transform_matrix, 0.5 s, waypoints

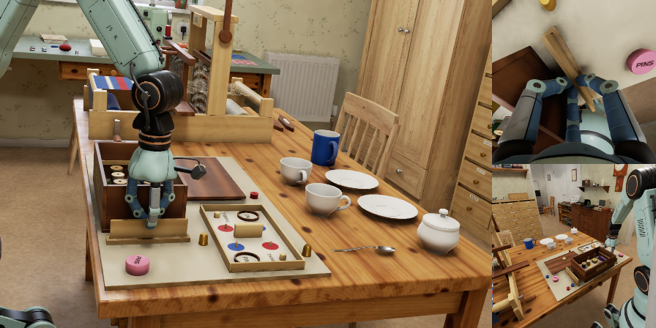R 291 -240 55, 0 0 -100, -94 -35 0, 3, tips 0 -10 144, 10 6 146, -6 1 144. Base. Camera -51 -1200 524, 47 83 -31, 88 -45 12
matrix: 0.350 -0.937 -0.001 0.291 -0.937 -0.350 0.001 -0.240 -0.001 0.000 -1.000 0.055; gripper: 0.003; thumb: 0.000 -0.010 0.144; index: 0.010 0.006 0.146; middle: -0.006 0.001 0.144
base: 0.000 0.000 0.000

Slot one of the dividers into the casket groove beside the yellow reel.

matrix: 0.353 -0.936 0.002 0.291 -0.936 -0.353 0.002 -0.240 -0.001 -0.003 -1.000 0.092; gripper: 0.000; thumb: 0.000 -0.001 0.139; index: -0.009 -0.006 0.132; middle: 0.008 -0.003 0.135
